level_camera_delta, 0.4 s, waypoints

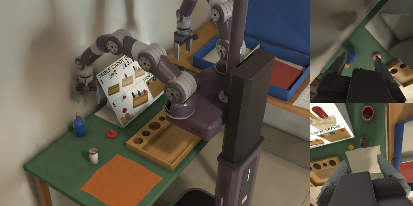R 136 1258 1997, 0 100 0, 63 0 78, 94. L -327 1329 1687, 0 100 0, 100 0 -4, 85. Base. Camera 2293, 0 62 78, 100 1 0

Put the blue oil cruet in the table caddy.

R500500500500500500500 L454500448500446500500 B500500500
